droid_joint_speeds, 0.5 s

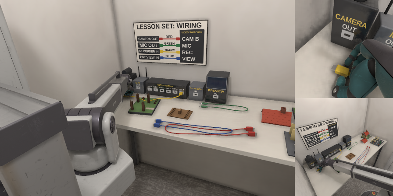R joints -30 83 156 9 -39 26, 692 429 3, -7 43 -90, 99 14 -1, 12, tips 18 26 104, 18 70 106, 7 36 87, -8 31 78, -18 32 70. Torso joints 580. Base. Camera -275 -492 596, 73 54 -43, 56 -82 -8

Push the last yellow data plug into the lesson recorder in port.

[0.00, -0.02, 0.001, 0.00, 0.02, 0.00, 0.93, 0.000, 0.010, 0.000, 0.000, -0.009, -0.001, 0.000, 0.000, 0.000, 0.000, 0.000, 0.000, 0.000, 0.000, 0.000, 0.000, 0.000, 0.000, 0.000]
